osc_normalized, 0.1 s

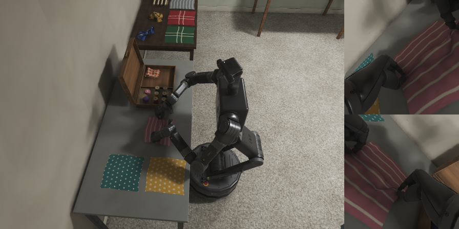R 490 -83 835, -1 0 -100, 98 17 -1, 0, tips 16 39 125, 16 53 126, 6 45 63, -10 43 56, -22 42 51. L 493 112 813, 0 0 -100, -99 17 -1, 0, tips 16 -40 122, 17 -54 123, 7 -45 63, -10 -43 56, -22 -42 51. Base. Camera 286 1060 2336, 6 -62 -78, -100 -7 -2

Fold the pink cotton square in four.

[0.007, 0.000, 0.018, 0.000, 0.000, 0.000, 1.00, 0.000, 0.000, 0.000, 0.000, 0.000, 0.000, 0.000, 0.000, 0.000, 0.000, 0.000, 0.000, 0.000, 0.000, 0.000, 0.007, 0.000, 0.012, 0.000, 0.000, 0.000, 1.00, 0.000, 0.000, 0.000, 0.000, 0.000, 0.000, 0.000, 0.000, 0.000, 0.000, 0.000, 0.000, 0.000, 0.000, 0.000, 0.000, 0.000, 0.000]
